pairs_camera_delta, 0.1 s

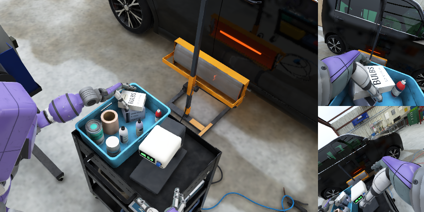R 0 273 988, -23 -42 88, 97 -17 17, 96, tips 15 -12 123, 21 106 124, 4 106 125, -13 107 122. L -137 -38 1590, 74 48 46, -20 82 -54, 96, tips 15 12 123, 21 -106 124, 4 -106 125, -13 -107 122. Camera 2068, 3 -62 -78

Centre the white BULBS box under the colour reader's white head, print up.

R: position x=+0 y=+0 z=+0 | L: position x=+0 y=+3 z=+3 rotation rx=+0.0 ry=+0.0 rz=-0.1
